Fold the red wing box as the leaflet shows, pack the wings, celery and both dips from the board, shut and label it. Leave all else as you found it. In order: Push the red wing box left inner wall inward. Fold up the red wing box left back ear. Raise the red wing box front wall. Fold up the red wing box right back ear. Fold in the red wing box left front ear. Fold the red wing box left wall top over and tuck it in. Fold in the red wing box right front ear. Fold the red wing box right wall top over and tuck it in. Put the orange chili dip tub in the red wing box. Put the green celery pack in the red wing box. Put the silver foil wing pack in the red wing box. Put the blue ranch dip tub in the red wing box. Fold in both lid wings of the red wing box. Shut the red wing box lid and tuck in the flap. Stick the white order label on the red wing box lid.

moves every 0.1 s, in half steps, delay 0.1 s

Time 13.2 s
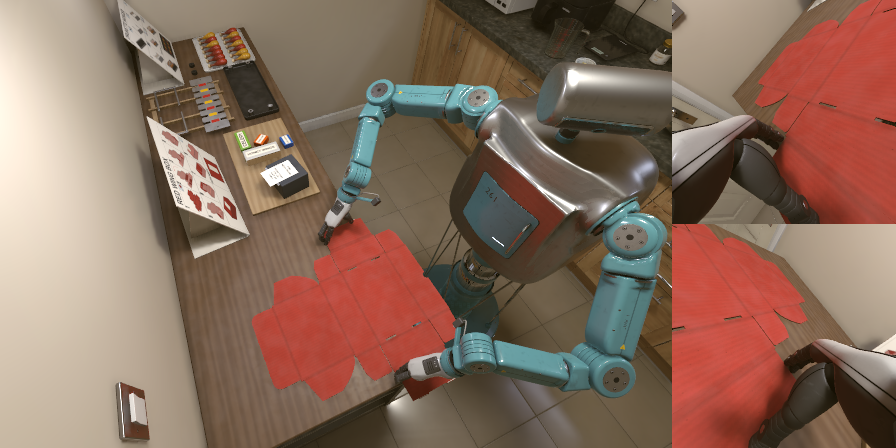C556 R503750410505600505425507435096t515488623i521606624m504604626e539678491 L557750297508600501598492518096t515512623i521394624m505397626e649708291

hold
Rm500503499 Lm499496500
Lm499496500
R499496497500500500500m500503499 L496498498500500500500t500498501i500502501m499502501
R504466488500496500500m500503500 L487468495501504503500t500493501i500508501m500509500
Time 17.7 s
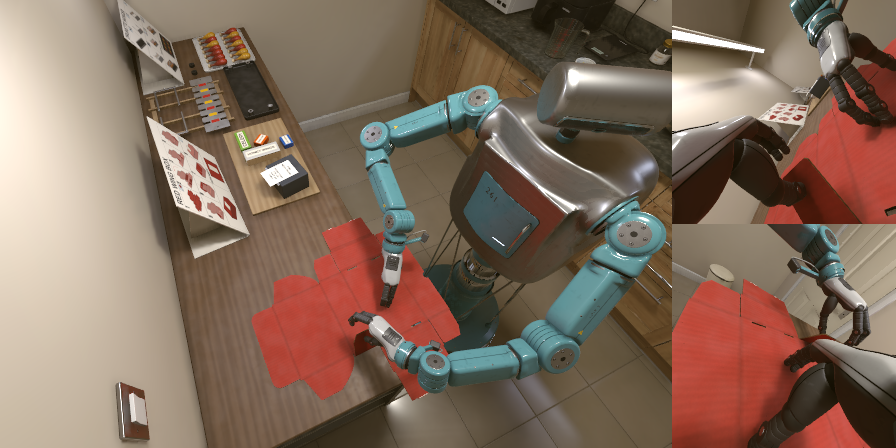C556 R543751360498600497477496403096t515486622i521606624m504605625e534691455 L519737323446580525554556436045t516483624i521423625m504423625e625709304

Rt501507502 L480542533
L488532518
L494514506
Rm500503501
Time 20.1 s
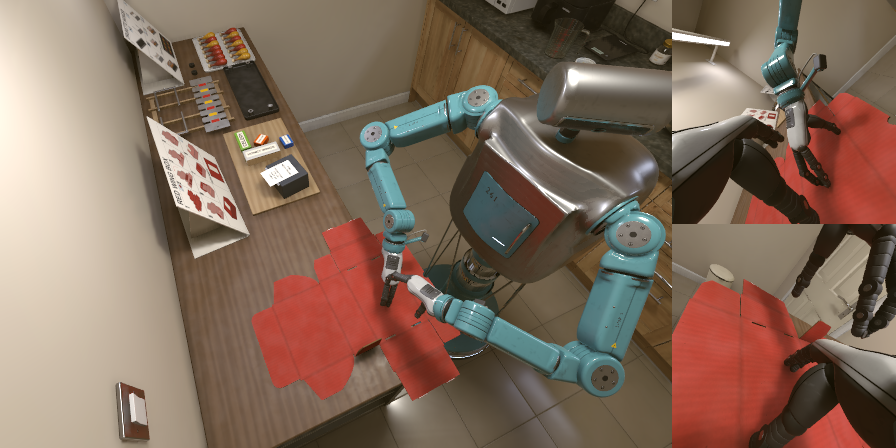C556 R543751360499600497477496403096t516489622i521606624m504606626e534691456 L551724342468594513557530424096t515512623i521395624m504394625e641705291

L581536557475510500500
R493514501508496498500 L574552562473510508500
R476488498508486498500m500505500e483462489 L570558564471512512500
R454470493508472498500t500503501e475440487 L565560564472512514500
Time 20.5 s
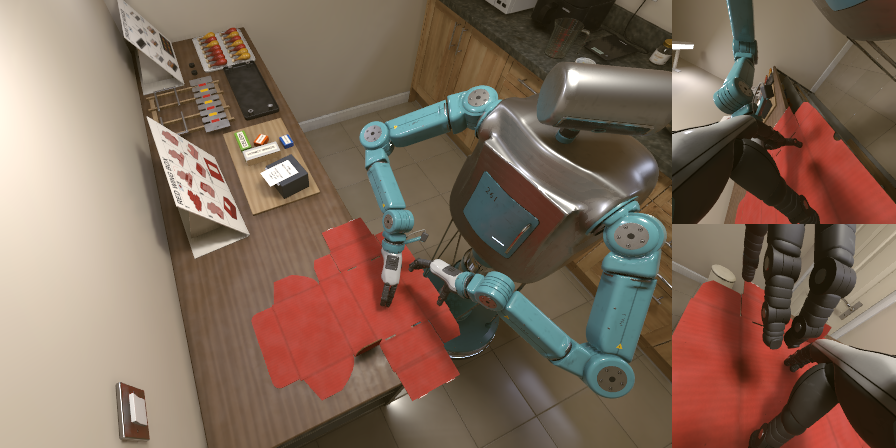C556 R542751360499600498479497402096t516492623i521606624m505607626e533691456 L568732354467594497551515416096t515512623i521394624m504394625e648707291

R436468488504460497500t499498501m500500499 L560558562474510515500
R429486489502454496500t499496500m500497499 L557558555475508514500
R433508489501460498500t499496499m500496499 L542568540481506510500
R449526489500468500500m500498500 L525580525487504507500
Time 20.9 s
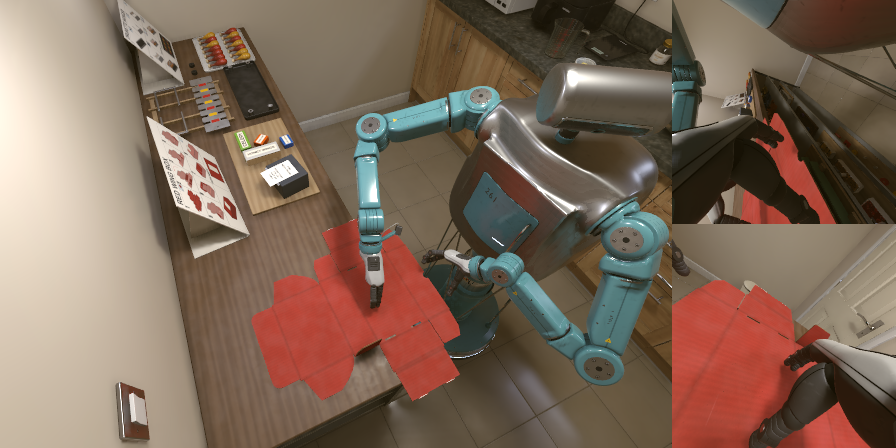C556 R528746358500600500507500400096t516490624i521606624m504608625e529680452 L581745366457588482544503410096t515512623i521394624m504394625e655716299

R474536493500482500500 L512576511
R494534499 L501562503
R501524503499498502500 L479536489
L458510480
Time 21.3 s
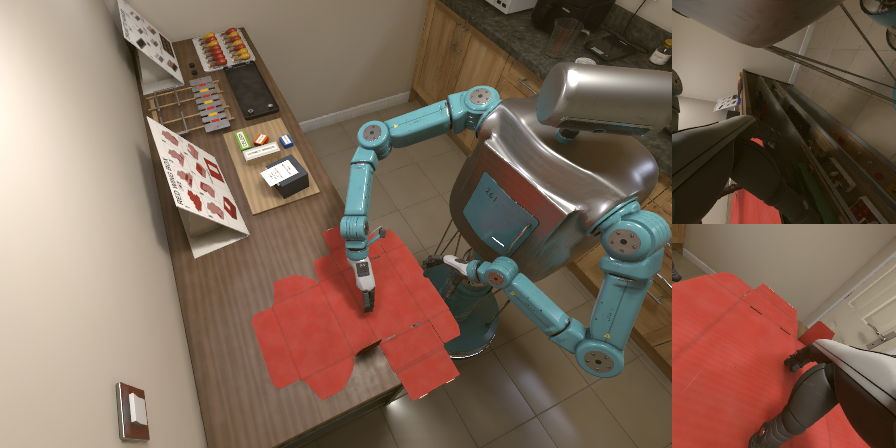C556 R523751357500600498518498402096t515488623i521606624m505605625e531683447 L582759368455587478543500410096t515512623i521394624m504394625e661720304

Rm499501501 L464482483500500500500
R503520504507500499500 L484464492
L489452492
Rm499502501 L481446490
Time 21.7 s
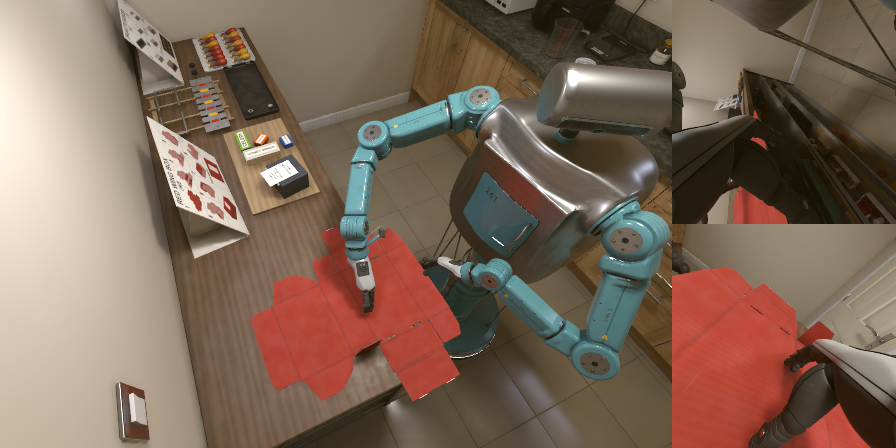C556 R523751356500600497518497402096t515488622i521606624m504606625e531684448 L577755366455587479543500410096t515512623i521394624m506394625e657719302

R502522505 L469444486m497500500
L458448480
Rt502501500m500503501 L450454475502496496500
Rt503501500 L445462471505496491500
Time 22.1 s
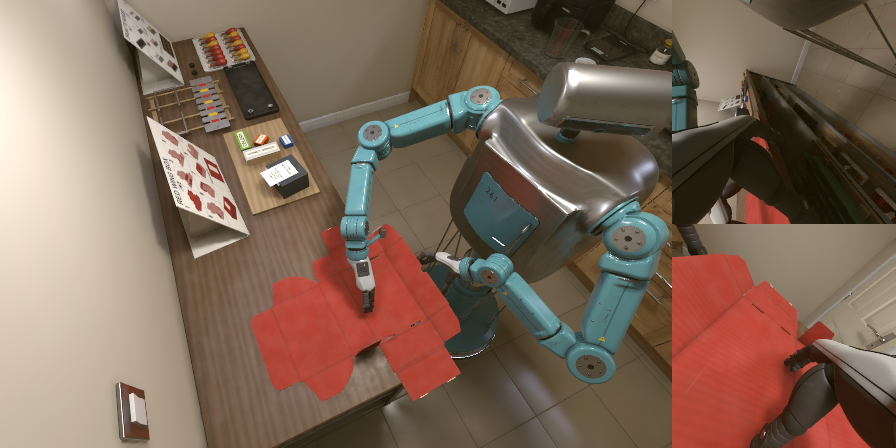C556 R523751356499600498518498402096t513487622i521606624m503606625e531683447 L572744363455587479542500409096t515512623i521394624m507392625e650716300

L440472468507496488500m495502501
Rt504503501 L437484469507496488500m495502501
Rt504504501 L441494471507498488500m494503501
Rt504505501 L447504472506498489500
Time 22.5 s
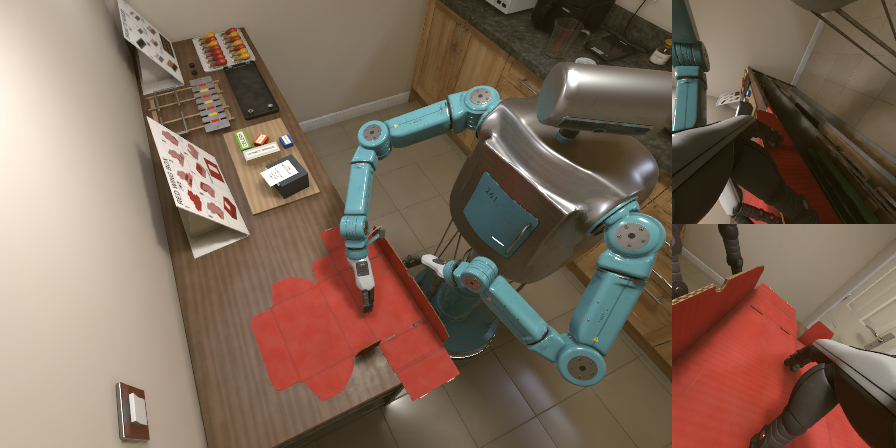C556 R523751357499600497518497402096t514488622i521606624m504607625e531684448 L561740358463591483542500409096t515512623i521394624m506393625e639711297

L456510476505496491500
Rm500499501 L465514481504496493500
Rt503503501m501499501 L476512485m496501500
Rm501498501 L490502493
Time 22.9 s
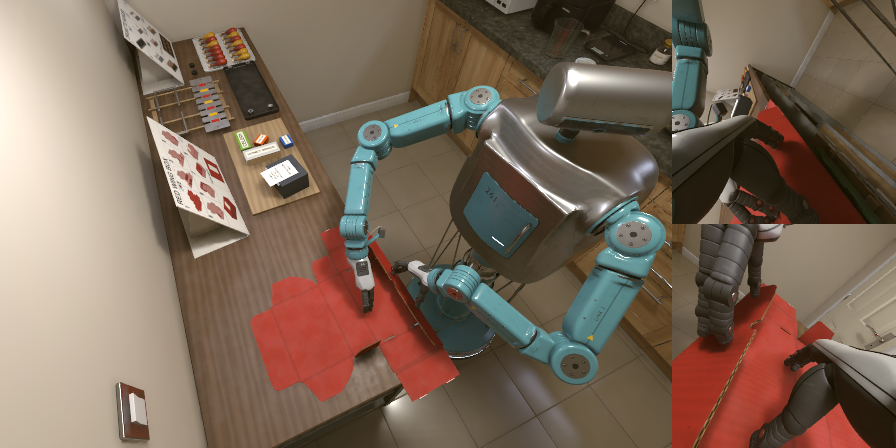C556 R523751357499600497519498402096t516490623i521606624m504608625e531683448 L553742354469594486542500409096t515512623i521394624m503394626e633709298

L521472507m498501500
L546440520
Rm500498501 L544416519m499500500
L528408511m500499500
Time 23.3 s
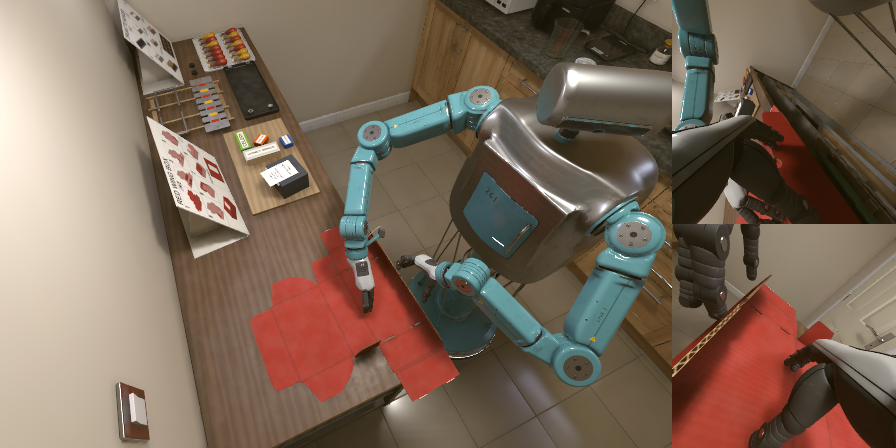C556 R523751356499600497518498402096t516490623i521606624m504608625e531684448 L559733357468594486543500410096t515512623i521394624m501395626e634708297

L514440503m502499500
Rm501497502 L504478500m503499500
hold
hold
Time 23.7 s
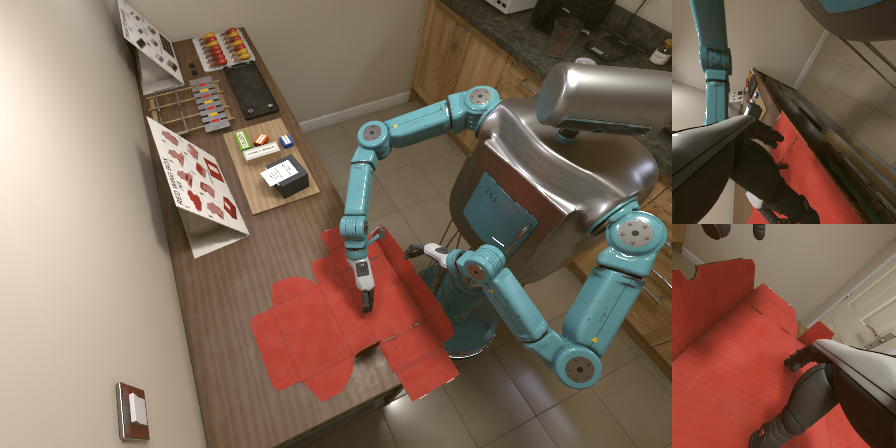C556 R523751356499600497518497402096t516490623i521606624m504607625e531683447 L562723358469594485543500410096t515512623i521394624m503394626e631704295

Rt502503501 Lm501500500
Rt501503501
hold
Rm501497501 L497500501
hold
Rm501496501
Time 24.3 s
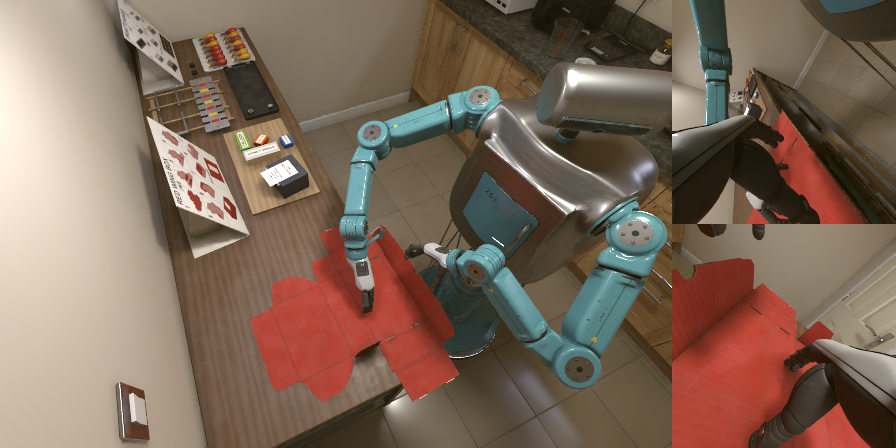C556 R523751356499600497518497402096t516490623i521606624m504607625e531684448 L562723358469594485543500410096t515512623i521394624m504394626e630704295

Rt501503500
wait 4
Rt500502500
hold
Rm501495501
hold
Rt500503501
Rm501494502
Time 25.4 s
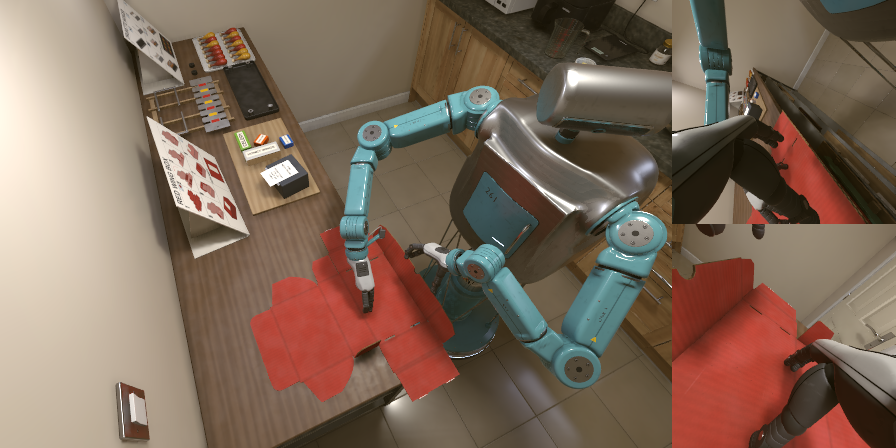C556 R523751356499600497518498402096t516489622i521606624m504607625e531683447 L562723358469594485543500410096t515512623i521394624m504394626e630704295

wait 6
Rm501494502
hold
hold
hold
Rt499503500
Rm501494502
hold
hold
hold
Rt500502501
hold
R502516510505498498500t500513504i500497501m501493501 L496502498502496496500
R491490520500500500500t500517502i500491501m500490500 L484502496507480490500
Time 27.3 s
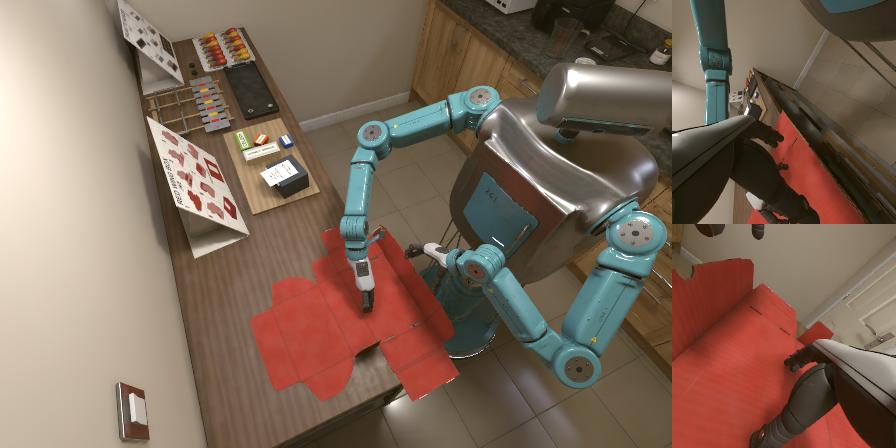C556 R523751356500600497518497402096t515490623i521606624m504606625e531684447 L562723358469594485544500410096t515512623i521394624m504394626e630704295

R475468534490500502500t500517502i500489501m500488500 L472502494514464487500
R455460546477502506500i500488500m500489500 L465502493515456485500
R445472557469502506500t500508500i500489500m500488500 L465502493516454483500
R438486562465502506500t500508499i500489500m500488500e520522581 L466502491516454483500
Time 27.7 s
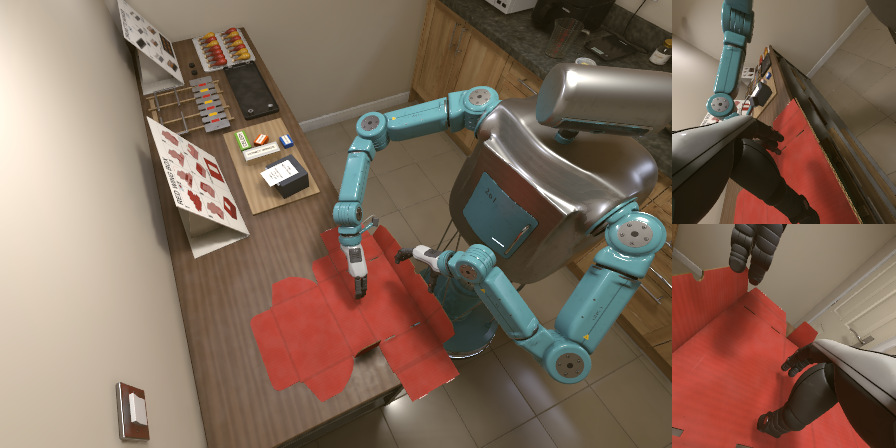C556 R516745364497599486517487402069t515508625i521591625m504592626e530683457 L556723357482598488566503425096t515512623i521394624m504394626e627705298

R431492565464502508500t500508499i500488500m500488500 L466506491517454484500
R430492567464504508500t500500499i500498500m500498500 L466514491517454484500
R435494563464502508500t500508499i500493499m500496499 L467528489514458487500
R438498557466502509500t500502500i500496500m500496500 L473556490507472490500
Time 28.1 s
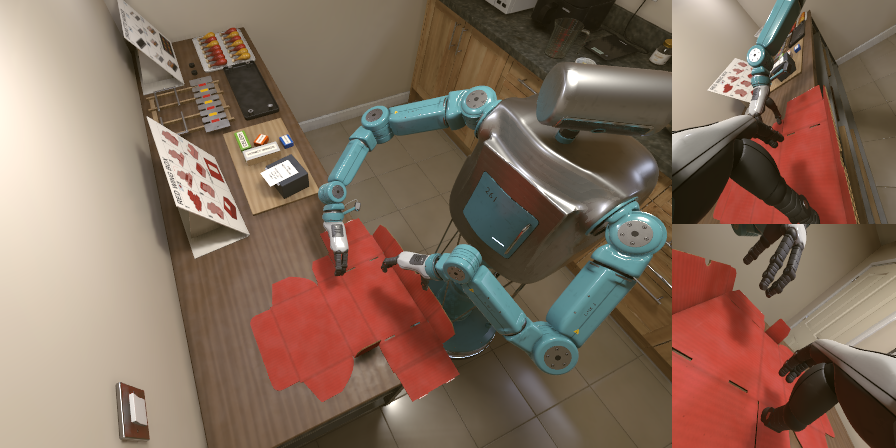C556 R501742376492592461516463409052t516514624i521581626m504582626e536689473 L550725355497600497587501451096t515512623i521394624m504394626e624707303

R444504550471502507500t500505500i500495500m500497500 L480580491505488496500
R451512537477502506500t500498500i500499500m500498500 L486584492
R460518524484502505500 L489576494
R473524508492500502500 L493562496
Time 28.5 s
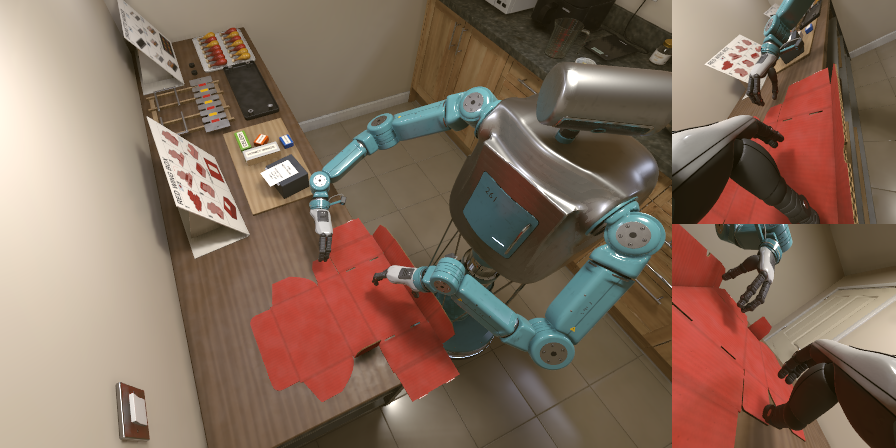C556 R489743385488582444517446418044t516518624i521576625m504578625e541698475 L546741354501600500591500459096t515512623i521394624m504394626e626712307

R485526499497500501500 L495548497
R494516494 L496536498
L500528500499498502500
Rt500500501 L504514502494498511500
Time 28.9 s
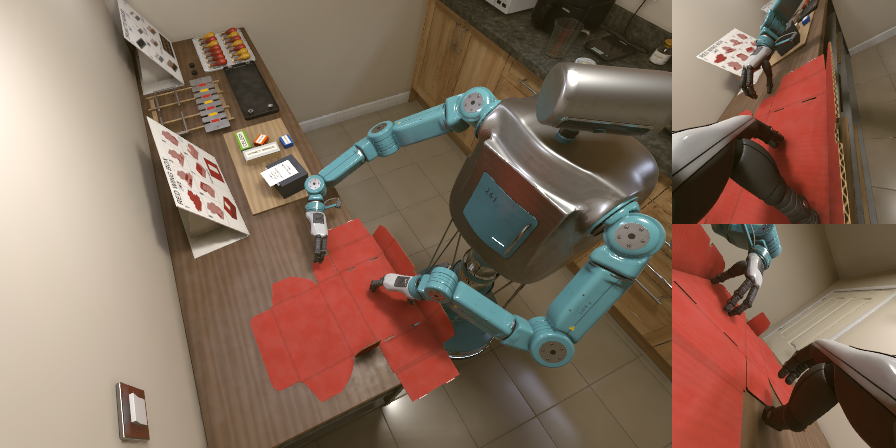C556 R486747385487580441517444419045t515517624i521576625m504577625e542701470 L545751353500600500591500459096t515512623i521394624m504394625e629715309

R500502500 L506510501492500516500m500499500
L505506503490500519500
L506506501490500519500
R500502496 L506506501491500518500
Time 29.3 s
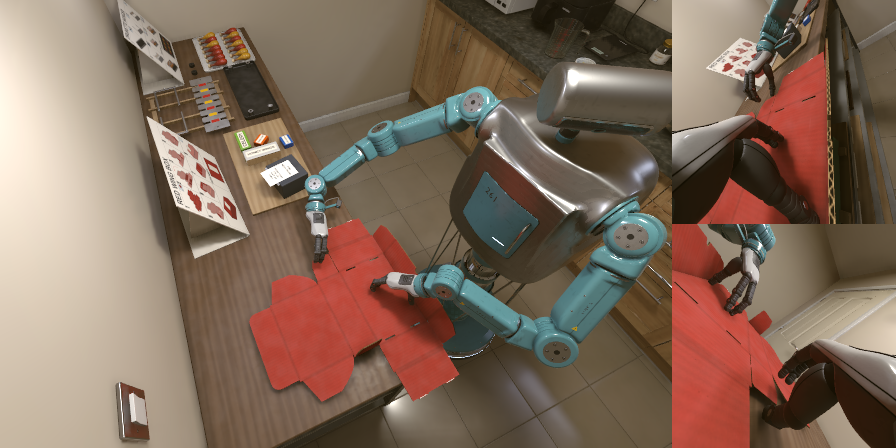C556 R487747386487580442517444419044t515518625i521576625m504577625e542701470 L545751354488599494591509459096t515513623i521394624m504394625e633717309

R504502488 L504506500492500516500
R511502474t499498500
R516502466e498500495 Lt500498501
R517502464t500498500 L501508498501500503500
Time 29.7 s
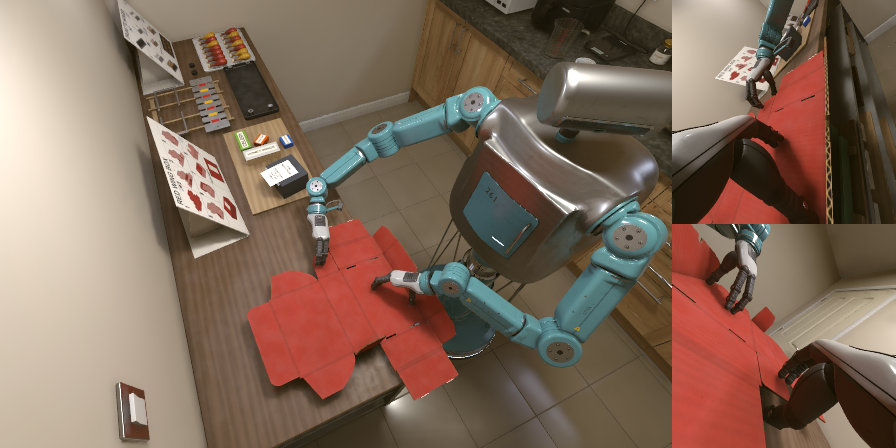C556 R488747382487580442517444419044t514517625i521576625m504577625e542701469 L545751354479597489590515459096t515513623i521394624m504393625e636719310

R514500469 L501508498503500499500
R509500480 L498512495507500488500t501498501
R504498488t502499500 L494516494510500476500
R505484487t503501500 L492520494513500471500
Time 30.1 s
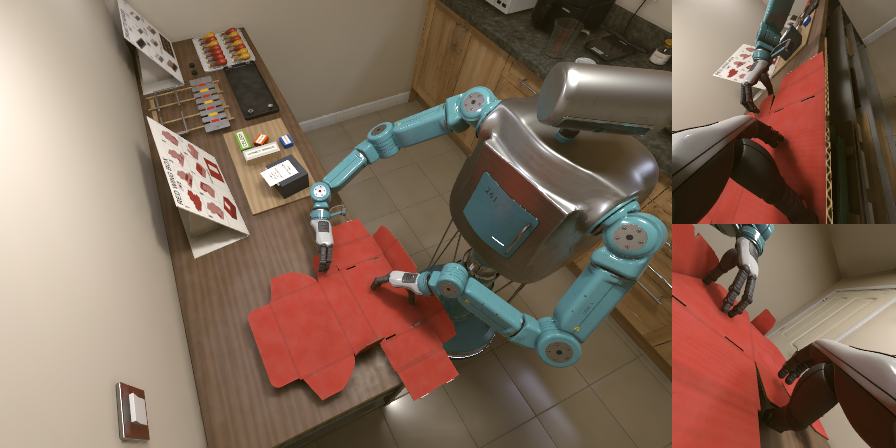C556 R491747377487580442517444419047t513515624i521576625m504577625e541701468 L545751354485598492591511459096t514513623i521394624m504393625e635719309

R508468481t503502500 L495524493515500472500e472482494
R511458474t503502500 Lt502496501
R514460465t502503500 L505524496502500492500t501495502
R516466457
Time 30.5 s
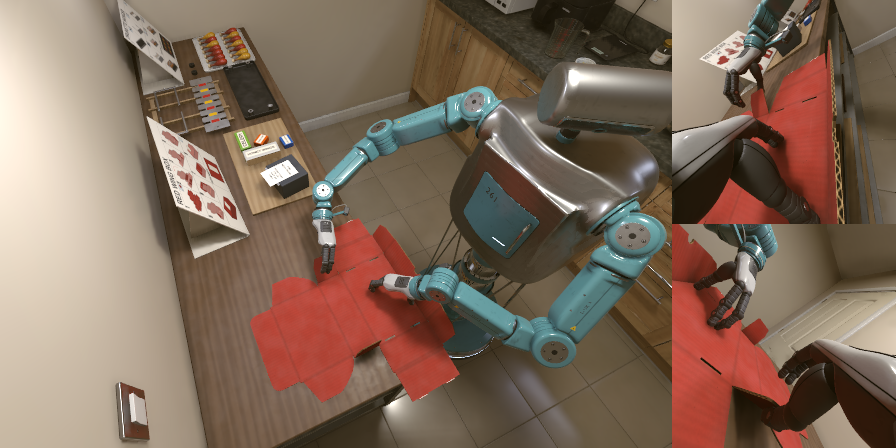C556 R493740373487580442517444419047t516515624i521576625m504577625e540700469 L544751353497600500592503460096t515514622i521394624m505394624e629715308

R519474451 L503522499499500493500m499499502
R523486449t500503500 Lt501495502
R524496447e493496476 Lm499499502
R523512449e495502470
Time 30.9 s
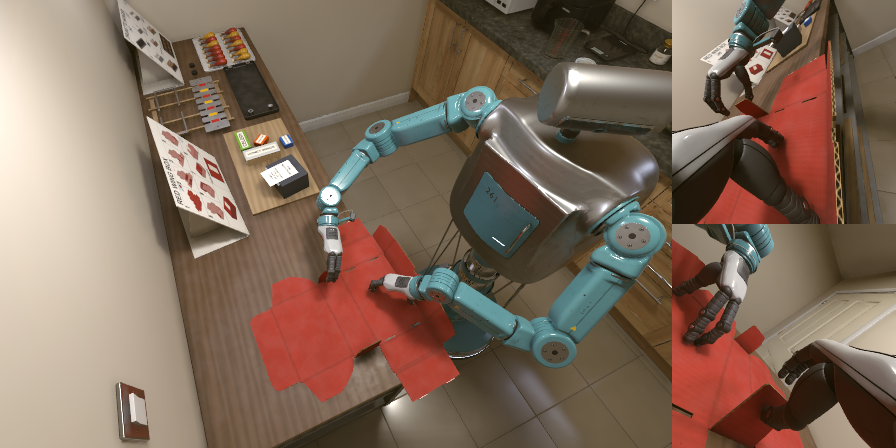C556 R498735362487580442517444419046t516516625i521576625m504577625e539698466 L544751354497600501592503460096t515514623i521394624m504394625e629715308

R519524451t499503499e500512466 Lt501494502
R518538458e508520464
R512534470504498500500
R494498503518492496500t500501500
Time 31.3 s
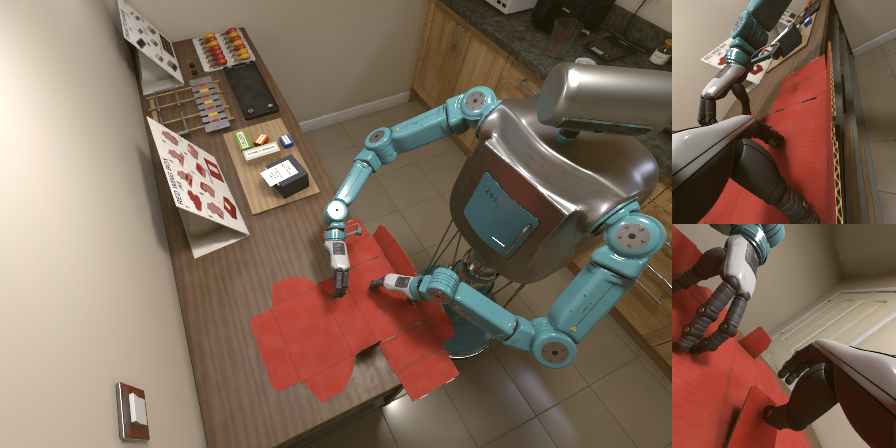C556 R503741353487580442517444419044t515518624i521576625m504577625e539700459 L544751354497600501591503460096t515513623i521394624m504394625e630715308

R478462533533486493500t500503500i500497500m500497500 Lt501494502
R470462543542484493500t500504501i500496500m500491500 Lm499498501
R476484537544482494500i500496500m500495500
R482502529545482497500t500503500i500496500m500495500
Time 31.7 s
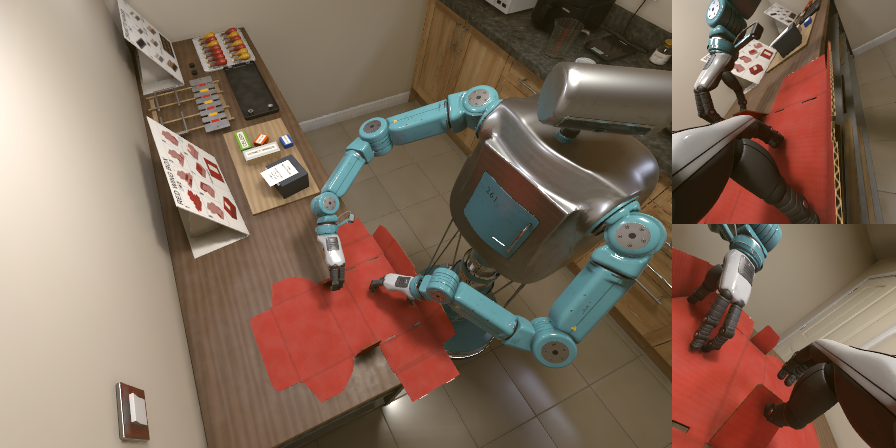C556 R500736360495592462525464410036t515521624i521573625m504572625e533688457 L545751354497600501591503460096t515513623i521394624m504394625e630715308

R485512524544482498500t500504500i500496500m500496500 Lt501494502
R486516522544480498500i500496500
R487514520540482497500i500499500m500499500 Lt501493502
R491508513524490497500t501508498i500495499m500498499
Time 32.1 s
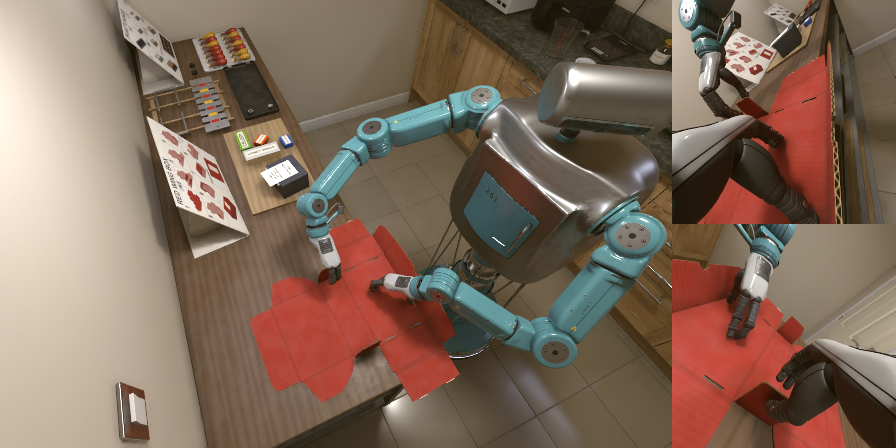C556 R497738366499600493537494407028t515525624i521569625m504567625e530679446 L545751354497600501591503460096t515513623i521394624m504394625e630715308

Rt500504500i500496500m500495500
Rt500503500m500496500
Rt499501501i500498501m500496501 L501524498t502493502
Rt500503500i500496500m500496500
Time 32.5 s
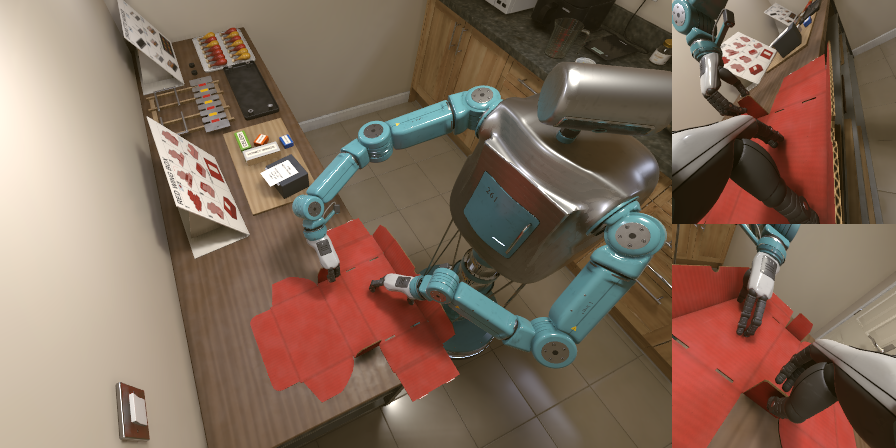C556 R497739368500600500540500408019t515530624i521565625m504563625e530677440 L545751354497600501591503460096t515513623i521394624m504394625e630715308

Rt500504500i500495500m500495500
Rt500504500i500495500m500495500
Rt500504500i500495500m500495500
Rt500504500i500495500m500495500
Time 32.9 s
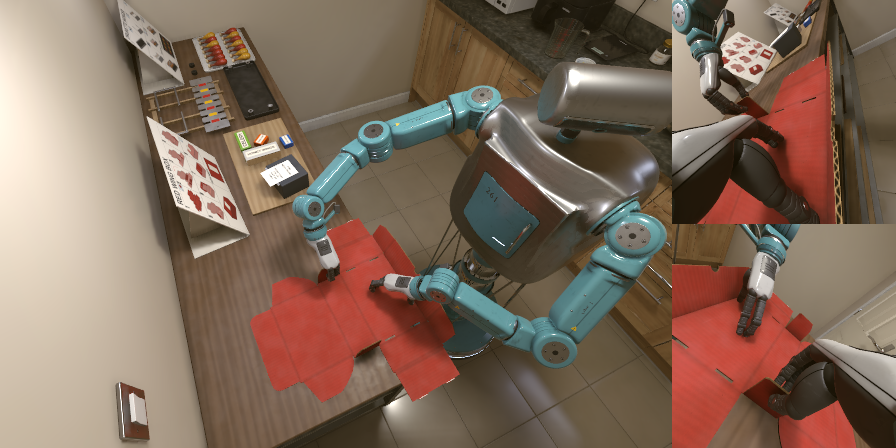C556 R497739368500600500540500408010t515533624i521559625m504558625e530677440 L545751353497600501591503460096t515513623i521394624m504394625e630715308

Rt500504500i500495500m500495500
Rt500504500i500495500m500495500
Ri500495500
Rt500506497i500496498m500498498
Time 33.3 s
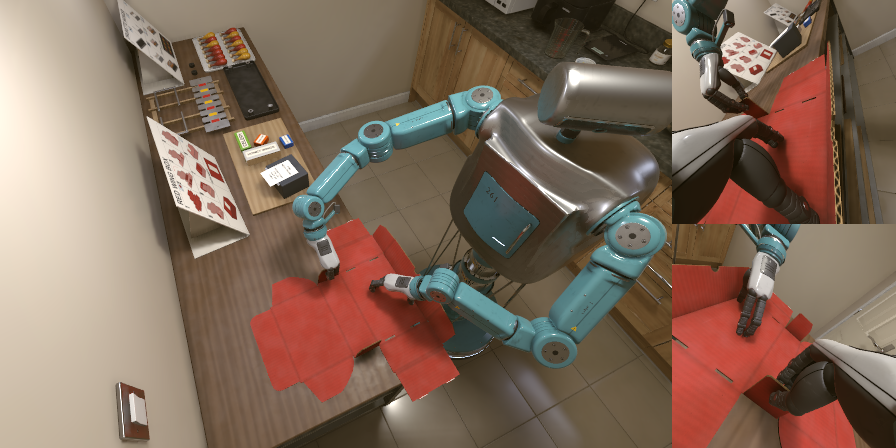C556 R497739368500600500540500408001t515537625i521553626m504553626e530677440 L545751353497600501591503460096t515513623i521394624m504394625e630715308

Rt501513495i499493496m500496497
Rt502518493i499491495m500495496 Lm499498502
Ri499492496m500494497
Lt501492502
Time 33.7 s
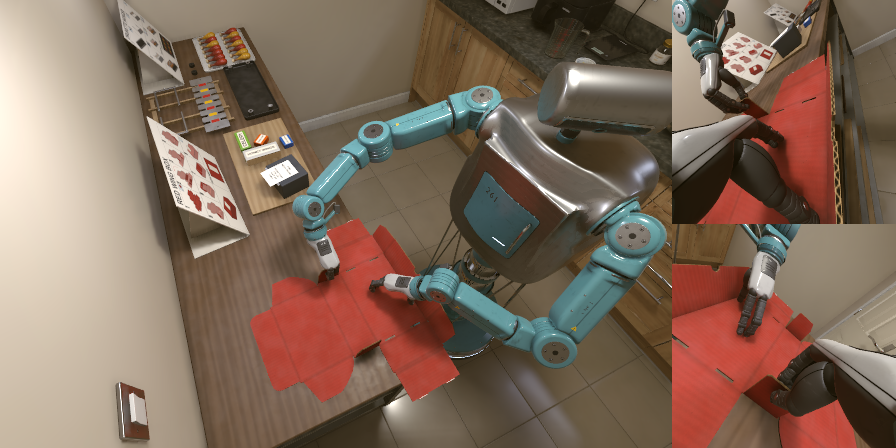C556 R497739368500600500540500408000t515539624i520551624m504553625e530678440 L545751353497600501591503460096t515512623i521394624m504394626e630715308

R496500498i500491496 Lm499498501
Rm501493497
Lt501493502m499498500
hold
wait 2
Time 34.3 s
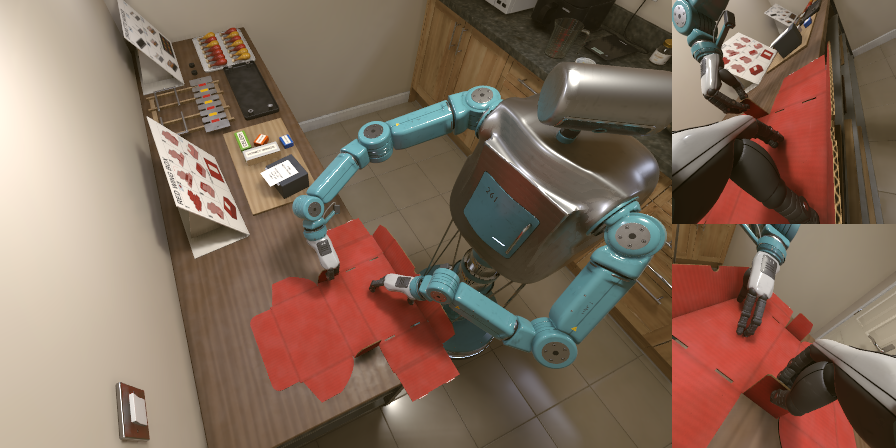C556 R497739368500600500540500408000t515539624i521552624m505553625e530678440 L545751353497600501591503460096t515512623i521394624m504394626e630715308

R494500499 Lt501493501
hold
hold
hold
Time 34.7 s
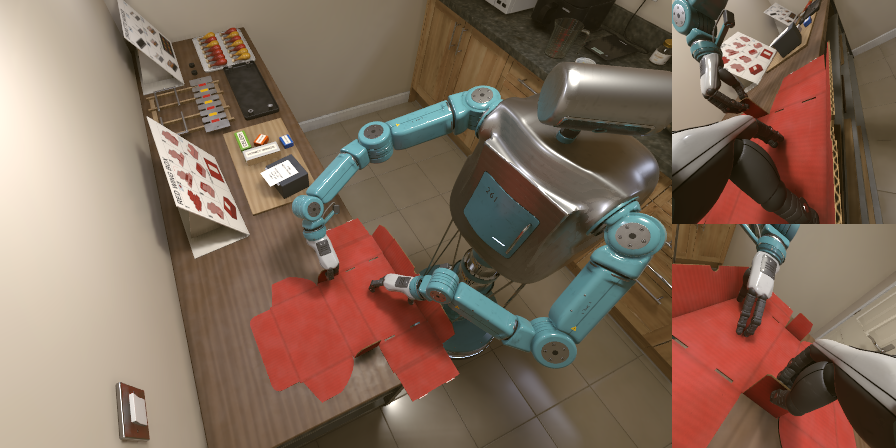C556 R496739368500600500540500408000t516539624i521552624m505553625e530678439 L545751353497600501591503460096t515511623i521394624m504392625e630715308

Lt501496501
Lt501497500m499500500
hold
Lm499500501
Lt501495501m499501501
Ri499492497m500493496
hold
Lm499501502
hold
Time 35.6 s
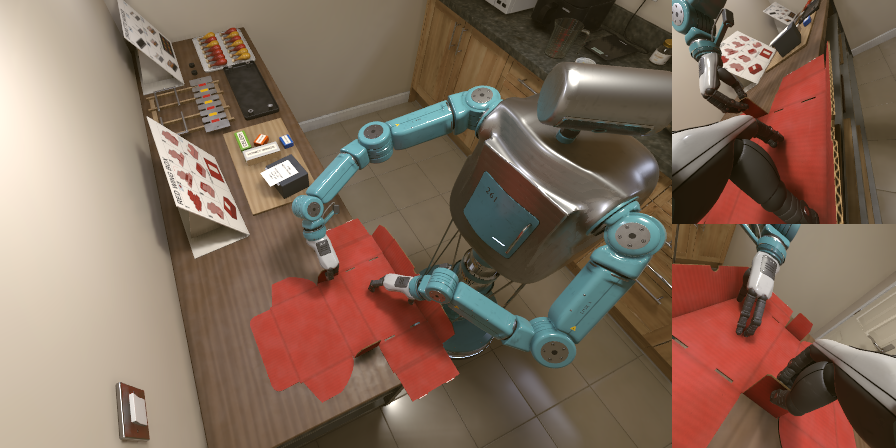C556 R496739368500600500540500408000t516539624i521552625m504553625e530678439 L544751354497600501591503460096t515512622i521394624m504393625e629715308

hold
hold
Lm500501502
hold
hold
Lm500502501
hold
Lt500495501
hold
hold
hold
hold
hold
hold
Lm499503502
hold
hold
hold
hold
hold
Lm500503501
hold
hold
hold
hold
hold
hold
hold
Ri499493497m500492496
Lm500504502
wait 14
Lm500505502
hold
hold
Rt501516494m501491495
hold
R498498499500494500500
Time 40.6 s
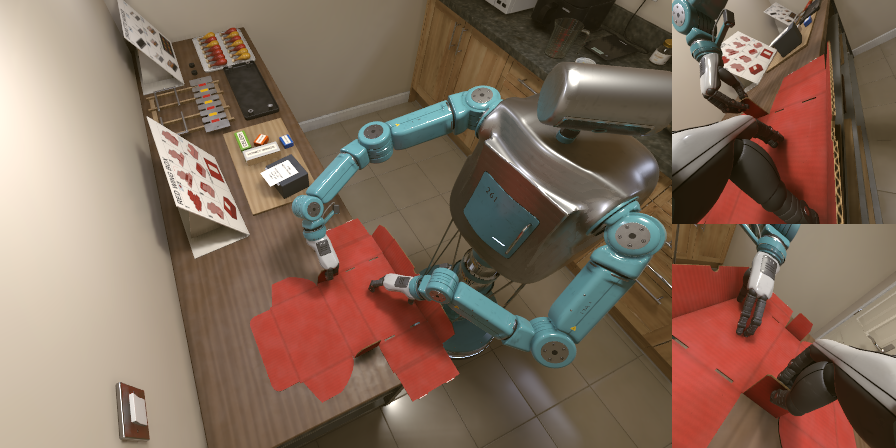C556 R496739368500600500540500408000t515539624i521552625m504553625e530678439 L544751354497600501592503460096t515512622i521394624m504393625e629715308

R502496501500488500500
R509492505 L500526496
R518488509 L498526495
R525488513e490488544 L497526494
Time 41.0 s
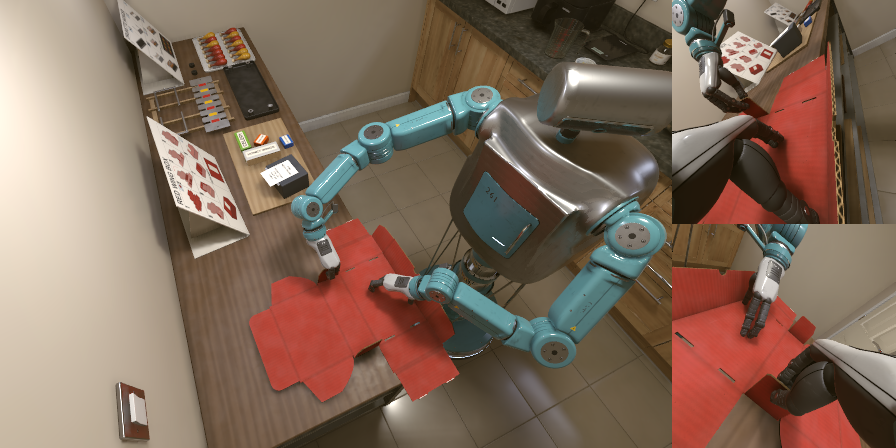C556 R497738368500600500545500411000t515539624i521552625m504552625e530677439 L544751353497600501591503460096t516512622i521394624m505394625e629715308

R529492513 L495526493t499494501m499503502
R535496514501504498500
R540502514503510499500 Lt498495501m497500502
R544510512503520499500 Lm497498502
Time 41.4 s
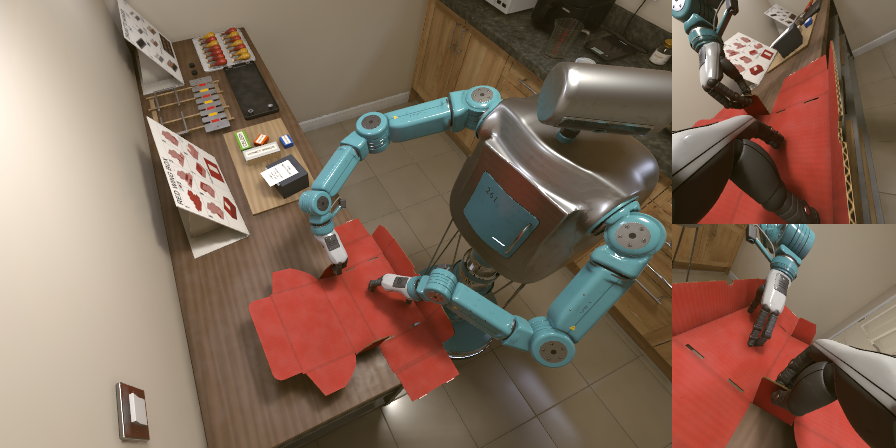C556 R503736371499600499543500410000t513539624i521552625m504552624e528676449 L543751353497600501591503459096t516511622i521394624m506398626e628715308

R544516507502528496500 Lm496497501
R542524502502534496500 Lt498495501m496496501
R537528499502536496500t506517493m501493496 L502528492m496495501
R531530496501536498500e500492521 Lt498496501m496495500
